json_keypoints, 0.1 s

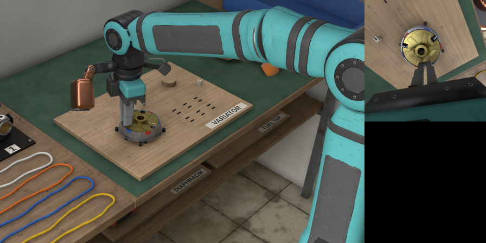R 611 -14 58, 0 0 -100, -90 44 0, 9. Camera -175 846 893, 48 -66 -58, -78 -63 7
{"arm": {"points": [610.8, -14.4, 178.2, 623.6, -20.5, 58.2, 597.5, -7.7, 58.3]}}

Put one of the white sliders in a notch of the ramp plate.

{"arm": {"points": [611.0, -14.3, 178.3, 630.4, -23.5, 58.2, 590.7, -4.5, 58.4]}}
